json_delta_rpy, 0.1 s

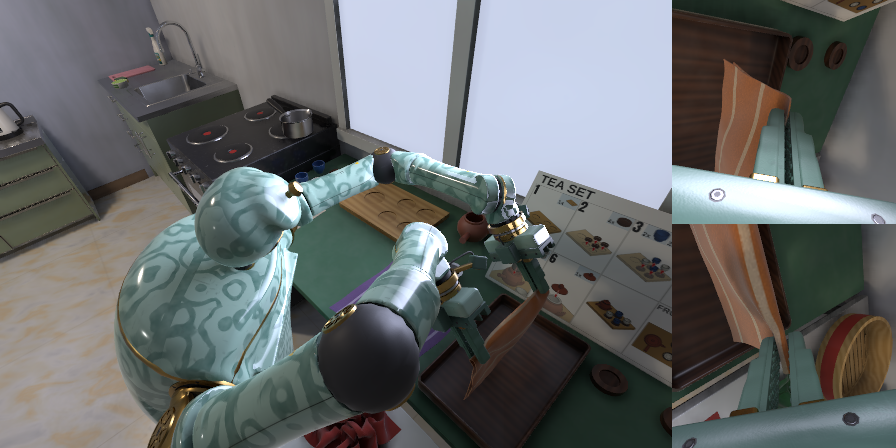R 548 -68 950, 45 -47 -76, 52 -56 65, 10. L 701 77 949, 44 -48 -76, 53 -54 65, 3. Base. Camera 392 -385 1519, -13 76 -64, 99 7 -12

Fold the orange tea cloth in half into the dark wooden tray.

{"right": {"position": {"x": 4.2, "y": -5.1, "z": -1.9}, "rotation": {"roll": -0.8, "pitch": -0.7, "yaw": -0.1}, "grip": 0.05}, "left": {"position": {"x": 5.1, "y": -5.5, "z": -2.3}, "rotation": {"roll": -0.4, "pitch": -0.3, "yaw": 0.0}, "grip": 0.00}}
